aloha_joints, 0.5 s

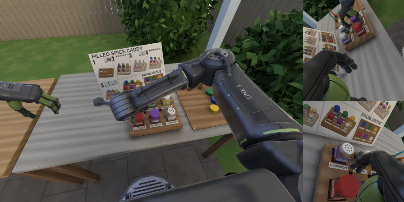R joints 92 10 -103 114 57 -102 128, 410 -2 110, 1 -1 -100, 91 -41 1, 71, tips 14 3 124, 24 89 126, 6 88 125, -10 41 60, -22 40 55. L joints 74 76 -63 98 119 -83 -57, 412 333 211, -1 0 -100, -17 99 0, 61, tips 15 -9 125, 24 -85 126, 6 -85 125, -10 -40 66, -21 -39 60. Torso joints 451. Base. Head -11 50. Camera 99 -12 568, 63 -12 -77, -19 -98 0
[1.299, 1.322, -1.094, 1.716, 2.081, -1.446, -0.996, 0.63, 0.015, -0.009, 0.125, 0.024, -0.085, 0.126, 0.006, -0.085, 0.125, -0.010, -0.040, 0.066, -0.021, -0.039, 0.060, 1.599, 0.176, -1.789, 1.991, 1.001, -1.786, 2.239, 0.74, 0.014, 0.003, 0.124, 0.024, 0.089, 0.126, 0.006, 0.088, 0.125, -0.010, 0.041, 0.060, -0.022, 0.040, 0.055, 0.451, 0.000, 0.000, 0.000, -0.190, 0.873]

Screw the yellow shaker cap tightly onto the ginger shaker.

[1.292, 1.324, -1.097, 1.719, 2.079, -1.436, -1.001, 0.64, 0.015, -0.008, 0.125, 0.024, -0.085, 0.126, 0.006, -0.086, 0.125, -0.010, -0.041, 0.065, -0.021, -0.039, 0.060, 1.648, 0.467, -1.838, 2.199, 0.915, -1.653, 2.059, 0.72, 0.015, 0.004, 0.124, 0.024, 0.089, 0.125, 0.006, 0.089, 0.125, -0.010, 0.041, 0.064, -0.021, 0.040, 0.058, 0.455, 0.000, 0.000, 0.000, -0.187, 0.873]
